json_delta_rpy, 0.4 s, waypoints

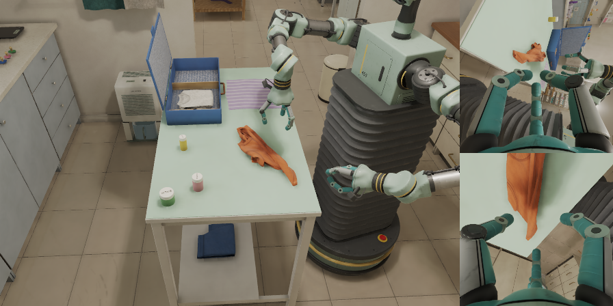R 503 36 1028, 0 0 -100, -98 20 0, 86, tips 0 -50 147, 45 26 147, -44 26 147. L 424 319 983, 50 -78 -37, 60 0 80, 16, tips 0 16 147, 14 -8 147, -13 -8 146. Base. Camera 1008 1060 1855, -22 -72 -66, -96 30 -1

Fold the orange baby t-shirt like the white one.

{"right": {"position": {"x": 3.4, "y": -9.4, "z": -12.0}, "rotation": {"roll": -0.1, "pitch": 0.1, "yaw": -11.3}, "grip": 0.53, "thumb": {"thumb_x": 0.0, "thumb_y": 4.1, "thumb_z": -0.1}, "index": {"index_x": -6.4, "index_y": -3.8, "index_z": -0.9}, "middle": {"middle_x": 7.1, "middle_y": -3.7, "middle_z": -0.9}}, "left": {"position": {"x": 0.7, "y": -0.7, "z": -0.5}, "index": {"index_x": 0.1, "index_y": -0.1, "index_z": 0.1}, "middle": {"middle_x": -0.2, "middle_y": -0.1, "middle_z": 0.1}}, "base": {"forward": -0.3, "left": -0.4, "turn_left": 0.0}}
